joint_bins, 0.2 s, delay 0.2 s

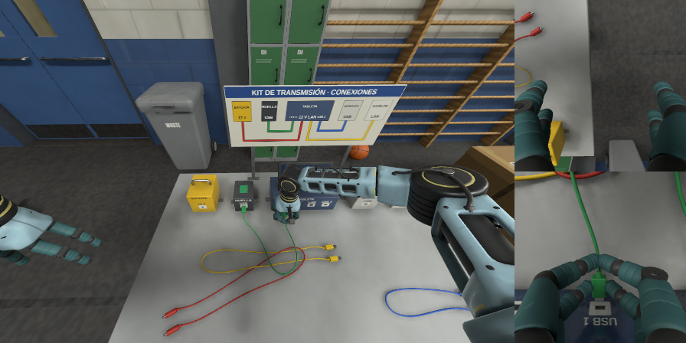R joints 84 28 -110 88 84 -68 -29, 484 -110 49, 1 -1 -100, -1 100 -1, 0, tips 19 -6 127, 19 4 126, -19 12 131, -19 -16 131. L joints 91 113 -80 132 97 -98 -71, 286 429 254, 0 0 -100, 0 100 0, 112, tips 19 66 131, 19 -66 131, -19 -66 131, -19 66 131. Torso joints 736. Base. Camera 135 1 640, 71 -1 -70, -1 -100 0

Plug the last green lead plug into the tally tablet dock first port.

123 128 125 132 121 132 134 0 128 119 135 128 140 140 128 140 140 128 116 140 128 128 128 128 128 128 128 255 128 128 128 128 128 128 128 128 128 128 128 128 128 128 128 128
